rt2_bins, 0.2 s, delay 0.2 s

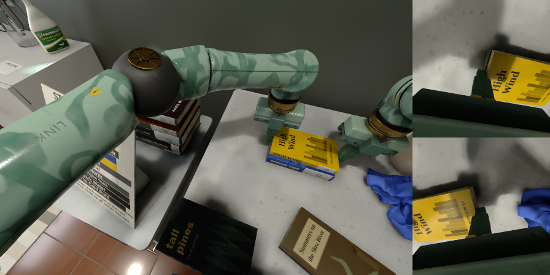R 524 -317 792, 3 7 -100, -23 -97 -7, 0. L 568 -131 792, -1 -7 -100, -22 -97 7, 0. Base. Head 9 52. Camera 225 11 1189, 61 9 -78, 15 -99 0

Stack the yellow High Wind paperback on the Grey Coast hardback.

0 128 127 135 128 128 128 255 128 128 136 128 128 128 255 128 128 128 128 128
